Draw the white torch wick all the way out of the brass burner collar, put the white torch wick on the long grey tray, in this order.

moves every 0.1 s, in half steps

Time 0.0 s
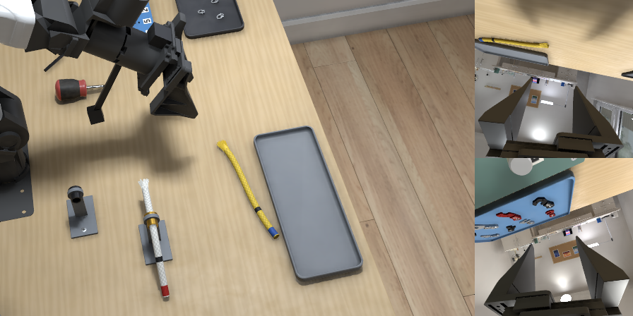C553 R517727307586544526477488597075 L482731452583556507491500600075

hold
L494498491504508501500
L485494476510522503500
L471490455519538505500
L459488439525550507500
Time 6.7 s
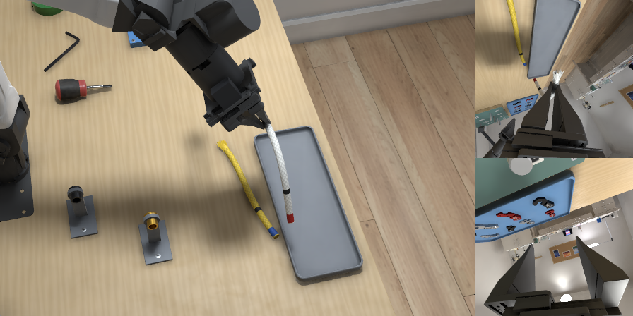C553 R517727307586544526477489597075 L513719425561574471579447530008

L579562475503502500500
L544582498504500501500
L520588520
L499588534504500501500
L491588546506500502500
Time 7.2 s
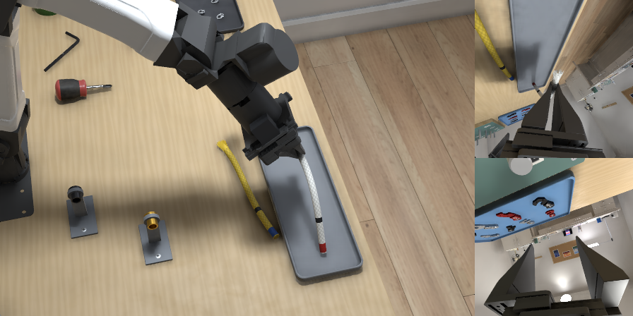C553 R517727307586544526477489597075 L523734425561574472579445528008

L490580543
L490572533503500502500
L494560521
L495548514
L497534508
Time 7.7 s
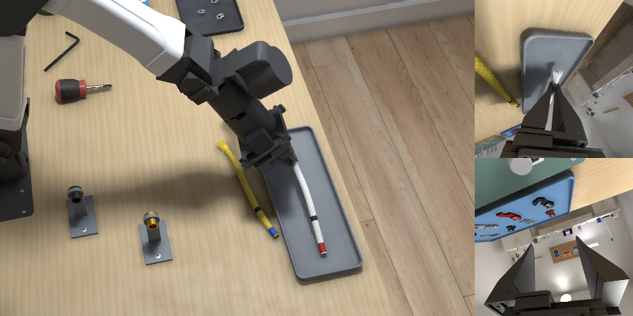C553 R517727307586544526477489597075 L521748432561575474579445527008

hold
hold
hold
L497512500500502503512
hold
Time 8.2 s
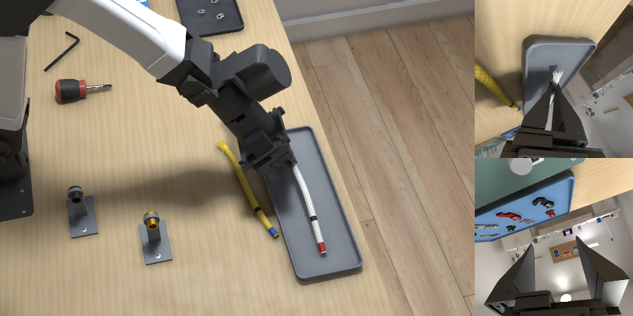C553 R517727307586544526477489597075 L521749432561575474579445527008

hold
hold
L497506500
L496492502
L490474503499500502505
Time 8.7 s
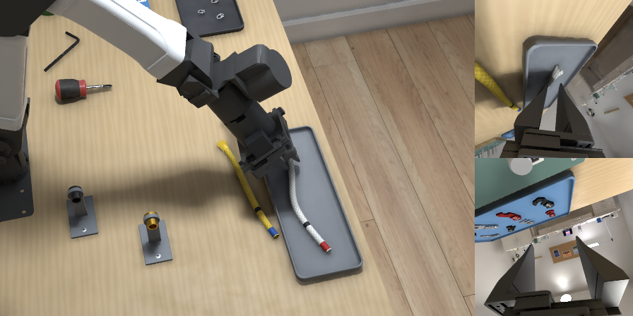C553 R517727307586544526477489597075 L521749432561575474579445527020

L484444508
L480410513500500497527
L470390520
L456388525500502493521
L445398526
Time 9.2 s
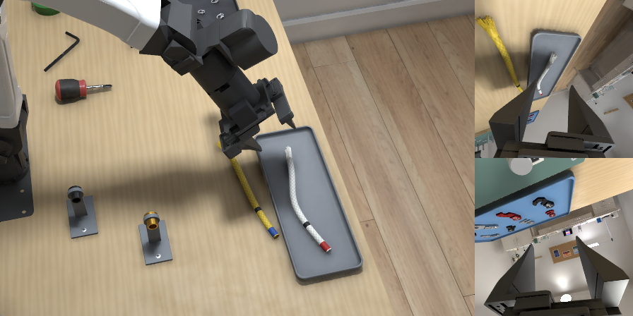C553 R517727307586544526477489597075 L514734436559576475580447527067

L447414523500502497508
L460432517
L470450513
L484466508
hold
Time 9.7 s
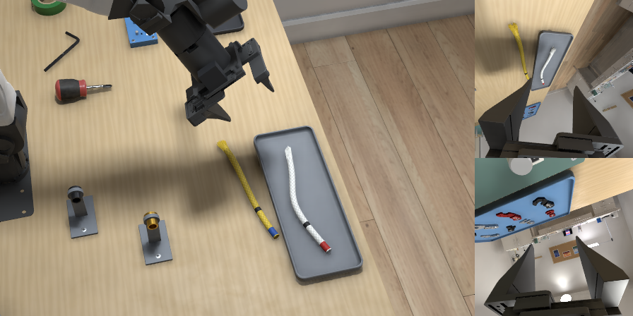C553 R517727307586544526477489597075 L505722439559577475580447526075

hold
hold
hold
hold
hold
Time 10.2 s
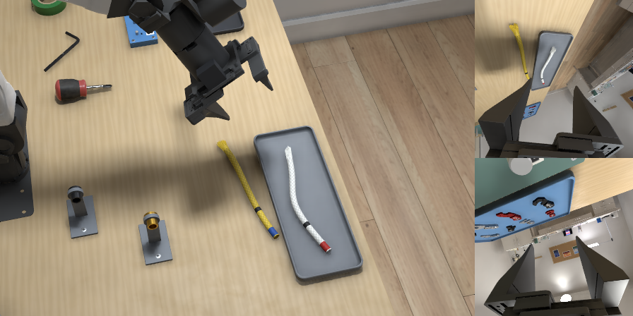C553 R517727307586544526477489597075 L504722440559577475581447526075

hold
hold
hold
hold
hold
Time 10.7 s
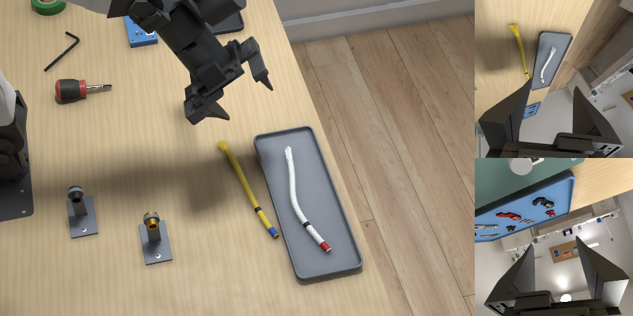C553 R517727307586544526477489597075 L504722440559577475581447526075

done
